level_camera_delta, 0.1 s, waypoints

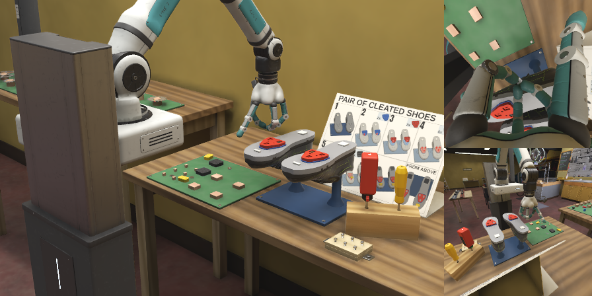R 130 615 1822, 0 100 1, 82 1 -57, 9, tips 0 -12 132, 104 -33 137, 7 10 132, -8 11 132, -105 -34 137. Base. Camera 809, -1 35 94, 100 2 0

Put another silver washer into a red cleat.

R540476434499507500498t500501500i504499496m500499499r501500499l498499498 B500500500
